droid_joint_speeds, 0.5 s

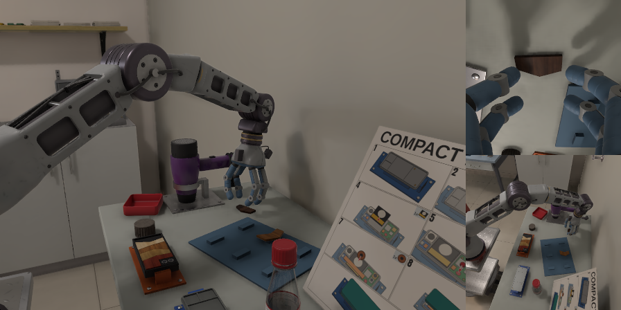R joints -24 56 57 0 79 91, 910 276 44, -19 -7 -98, 38 -93 0, 47, tips 18 -31 146, 18 31 146, -18 31 147, -18 -32 146. Torso joints 405. Base. Camera 498 -600 436, 38 88 -27, 92 -40 -1

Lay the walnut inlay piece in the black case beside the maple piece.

[0.00, -0.01, 0.05, 0.00, -0.05, 0.01, 0.63, 0.000, 0.000, 0.000, 0.000, 0.000, 0.000, 0.000, 0.000, 0.000, 0.000, 0.000, 0.000, 0.000, 0.000, 0.000, 0.000]
